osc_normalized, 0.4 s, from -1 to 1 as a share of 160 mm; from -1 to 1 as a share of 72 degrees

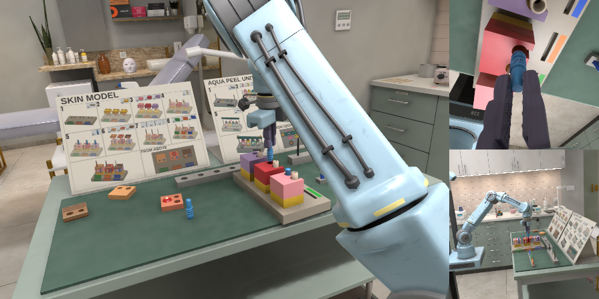R 594 -84 149, 0 0 -100, 56 -83 0, 11. Camera -77 265 409, 89 -30 -34, -34 -94 -7

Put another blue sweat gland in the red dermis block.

[0.001, 0.001, -0.020, 0.000, 0.000, 0.007, 0.82]
